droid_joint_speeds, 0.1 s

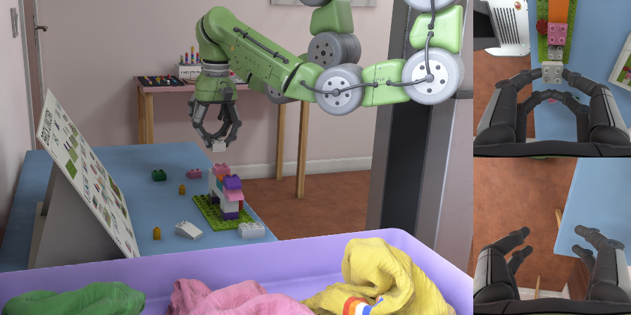R joints 62 -15 58 76 105 165 33, 261 -535 100, 0 1 -100, 98 17 0, 70, tips 18 -43 147, 18 44 147, -18 43 147, -18 -43 146. L joints -47 -6 70 53 113 156 -21, 380 -126 145, 1 -1 -100, 100 -1 1, 25, tips 18 20 146, 18 -21 146, -18 -5 141, -18 5 140. Torso joints 636. Base. Camera 749 996 460, -34 -90 -29, -94 35 3

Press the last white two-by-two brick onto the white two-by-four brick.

[0.00, 0.00, -0.01, 0.00, 0.00, 0.00, 0.00, 0.44, 0.000, 0.000, 0.000, 0.000, 0.000, 0.000, 0.000, 0.000, 0.000, 0.000, 0.000, 0.000, 0.10, -0.13, -0.13, 0.21, 0.10, -0.12, 0.00, 0.92, 0.000, 0.000, 0.000, 0.000, 0.000, 0.000, 0.000, 0.000, 0.000, 0.000, 0.000, 0.000, 0.000, 0.000, 0.000, 0.00]
